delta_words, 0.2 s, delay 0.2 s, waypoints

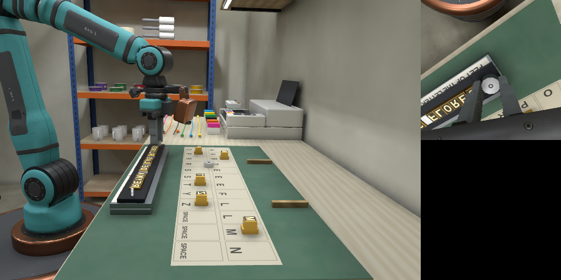R -154 203 889, 0 100 0, 30 0 95, 24. Camera 263, 1 22 98, 100 -3 0

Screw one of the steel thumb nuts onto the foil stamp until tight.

R left 1 up 1 away 1 cw 60 close 8
